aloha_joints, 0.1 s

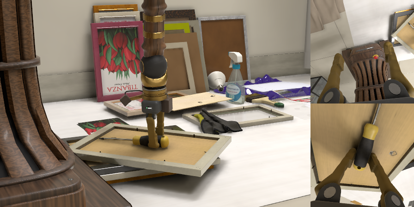R joints 35 45 57 46 -62 -9 -49, 234 -507 86, 4 -6 -100, 67 -73 7, 31. L joints 99 1 55 86 103 57 -101, 430 -21 456, 0 0 -100, 0 -100 0, 100. Torso joints 24. Camera -988 97 522, 87 -43 -24, -44 -90 -1
[1.736, 0.011, 0.966, 1.507, 1.794, 0.992, -1.760, 1.00, 0.606, 0.784, 1.002, 0.796, -1.077, -0.149, -0.853, 0.31, 0.024]

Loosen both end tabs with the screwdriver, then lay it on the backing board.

[1.736, 0.012, 0.966, 1.507, 1.793, 0.991, -1.760, 1.00, 0.707, 0.814, 0.826, 0.902, -1.111, -0.097, -0.715, 0.00, 0.024]
